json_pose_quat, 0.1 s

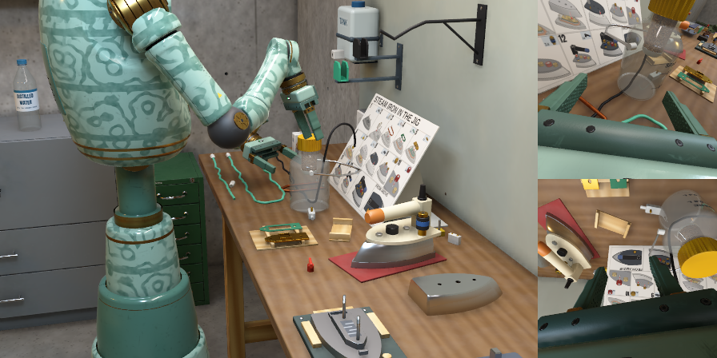R 434 -127 240, 33 -14 -93, -11 98 -19, 61. L 429 110 92, 53 -81 -27, -83 -55 1, 110. Base. Camera -76 -1739 691, 23 92 -32, 97 -24 -2
{"right": {"position": [0.434, -0.127, 0.240], "rotation": [0.161, -0.072, 0.981, -0.085], "gripper": 0.061}, "left": {"position": [0.429, 0.110, 0.092], "rotation": [0.292, 0.703, -0.373, 0.531], "gripper": 0.110}, "base": [0.000, 0.000, 0.000]}

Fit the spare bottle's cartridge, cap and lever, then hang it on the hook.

{"right": {"position": [0.416, -0.179, 0.219], "rotation": [0.136, -0.252, 0.943, -0.172], "gripper": 0.057}, "left": {"position": [0.430, 0.116, 0.093], "rotation": [0.293, 0.702, -0.373, 0.532]}}
